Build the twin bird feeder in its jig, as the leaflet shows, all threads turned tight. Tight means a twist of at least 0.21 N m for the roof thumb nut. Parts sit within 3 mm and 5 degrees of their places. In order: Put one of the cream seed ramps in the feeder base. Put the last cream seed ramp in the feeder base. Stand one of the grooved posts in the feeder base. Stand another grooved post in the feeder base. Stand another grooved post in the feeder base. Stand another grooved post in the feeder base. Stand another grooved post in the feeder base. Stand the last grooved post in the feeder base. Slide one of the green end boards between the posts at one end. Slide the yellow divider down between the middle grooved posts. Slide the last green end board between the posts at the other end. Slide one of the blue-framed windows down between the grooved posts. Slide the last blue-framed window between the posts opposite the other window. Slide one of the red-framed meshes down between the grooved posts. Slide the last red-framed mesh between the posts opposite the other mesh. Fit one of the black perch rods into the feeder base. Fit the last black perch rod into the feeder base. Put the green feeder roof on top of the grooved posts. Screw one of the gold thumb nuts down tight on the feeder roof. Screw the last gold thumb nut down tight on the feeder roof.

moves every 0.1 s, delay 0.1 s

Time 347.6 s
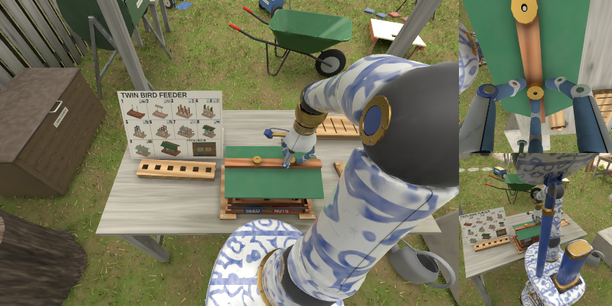C554 R549638346500600500550500587038t500473646i523514646m477514646e541529280 E500554

R501500500500446500500
R500499500500446500500e505500499
R500499500500446500500
R501500500500446500500
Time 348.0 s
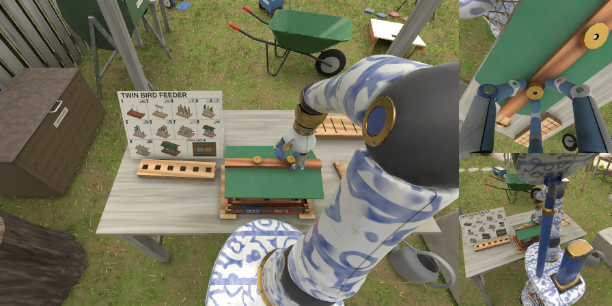C554 R549638346500600500469500595037t500473646i523514646m477514646e542529279 E500554

R500500500500446499500
R499500500500447499500
R500500500500447500500
R500500500500446500500
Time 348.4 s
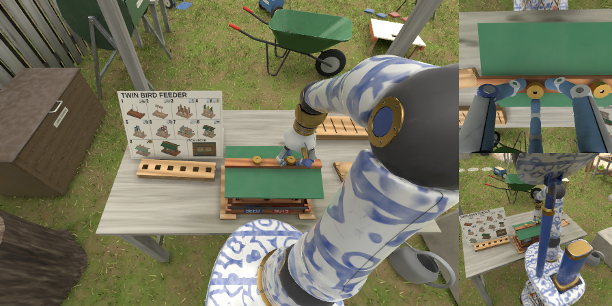C554 R549638346500600500409500542037t500473646i523514646m477514646e542529279 E500554

R500500500500446499500
R500500500500446499500
R500500500500446500500
R501499500500447500500
